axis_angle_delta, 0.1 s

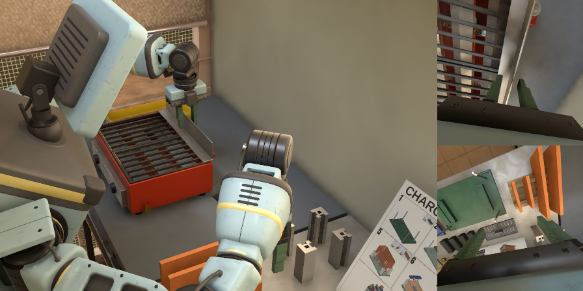R 477 -318 242, 0 0 -100, 0 100 0, 110. L 546 333 155, 2 0 -100, 100 9 2, 33. Base. Camera 107 -1007 943, 32 79 -53, 93 -37 0

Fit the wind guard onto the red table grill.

right position: 0.0 0.0 0.0
left position: 0.0 0.0 0.8
base: 0.0 0.0 0.0
